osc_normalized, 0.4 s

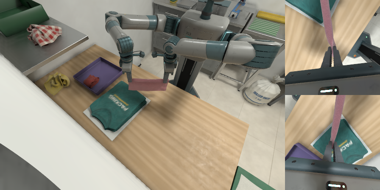R 615 -241 205, 0 0 -100, 87 50 -1, 7. L 500 -40 205, 0 0 -100, -87 -50 0, 7. Base. Camera 1042 137 839, -47 -31 -82, -53 85 -1

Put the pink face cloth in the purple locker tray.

[0.000, -0.004, -0.001, 0.000, 0.000, 0.000, 0.94, 0.000, -0.004, 0.000, 0.000, 0.000, 0.000, 0.93, 0.002, -0.224, -0.361]
